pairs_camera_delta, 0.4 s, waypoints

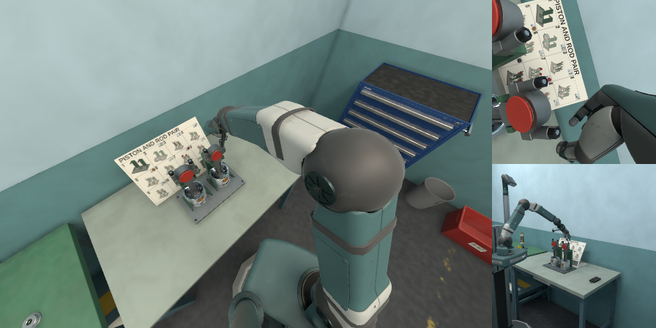R -111 -119 705, 21 21 96, -87 -40 28, 17, tips 15 25 124, 15 69 126, 7 43 74. Base. Head 26 55. Camera 842, 0 -57 -82

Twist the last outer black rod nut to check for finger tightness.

position x=-1 y=+13 z=+18 rotation rx=+1.3 ry=-0.1 rz=-1.8 grip=-1 thumb thumb_x=+0 thumb_y=+0 thumb_z=+0 index index_x=+0 index_y=+0 index_z=+0 middle middle_x=+0 middle_y=+0 middle_z=+0 | base forward=+0 left=+0 turn_left=+0.0
